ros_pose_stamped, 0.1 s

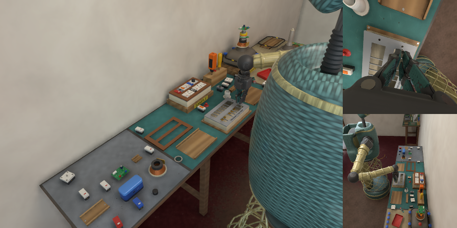R 416 -551 93, 0 0 -100, -98 18 0, 8. Camera 63 655 933, 46 -65 -61, -84 -54 -6
pose: {position: {x: 0.4164, y: -0.5512, z: 0.0930}, orientation: {x: -0.642, y: 0.767, z: -0.002, w: 0.001}}
gripper: {position: 0.0077}

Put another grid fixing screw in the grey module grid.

pose: {position: {x: 0.4164, y: -0.5508, z: 0.0922}, orientation: {x: -0.641, y: 0.767, z: -0.002, w: 0.001}}
gripper: {position: 0.0000}
